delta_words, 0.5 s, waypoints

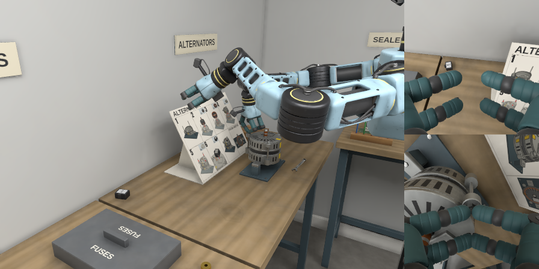R 212 425 1192, 15 99 7, -39 -1 92, 1, tips 19 -9 109, 19 8 109, -19 5 107, -19 -4 107. L -51 234 937, -71 61 34, 43 0 90, 18, tips 19 17 109, 19 -17 109, -19 -18 109, -19 17 108. Base. Camera 565, 0 34 94, 100 0 0

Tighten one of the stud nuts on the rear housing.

R right 2 down 1 near 1 cw 6 close 1t500505497i500494495m500494496r500505496 L right 0 tipaway 0 close 1t500500500i500500500m500500500r500500500 B500500500
